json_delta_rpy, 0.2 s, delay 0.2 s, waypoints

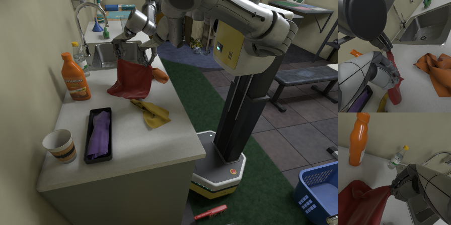R 624 -248 1080, 1 -1 -100, 80 -59 2, 0, tips 19 50 131, 24 62 135, 6 56 134, -11 56 131. L 487 -146 1080, 2 -1 -100, -83 56 -2, 0, tips 18 -47 132, 24 -61 135, 6 -59 134, -11 -56 131. Base. Camera 641 734 1505, -23 -72 -66, -96 28 3

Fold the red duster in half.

{"right": {"position": {"x": -16.6, "y": -21.2, "z": -30.0}, "rotation": {"roll": 0.3, "pitch": 0.3, "yaw": 0.9}, "thumb": {"thumb_x": 0.1, "thumb_y": 7.2, "thumb_z": -3.2}, "index": {"index_x": -0.7, "index_y": -8.0, "index_z": -3.3}, "middle": {"middle_x": 0.0, "middle_y": 0.4, "middle_z": -0.7}, "ring": {"ring_x": 0.0, "ring_y": 0.9, "ring_z": 0.0}}, "left": {"position": {"x": -14.4, "y": -20.8, "z": -30.0}, "rotation": {"roll": 0.2, "pitch": 0.2, "yaw": 0.9}, "thumb": {"thumb_x": 0.0, "thumb_y": -9.7, "thumb_z": -3.3}, "index": {"index_x": -1.1, "index_y": 7.2, "index_z": -2.6}, "middle": {"middle_x": 0.5, "middle_y": 1.9, "middle_z": -1.5}, "ring": {"ring_x": 0.0, "ring_y": 0.1, "ring_z": 0.0}}, "base": {"forward": -0.1, "left": 0.0, "turn_left": 0.0}}
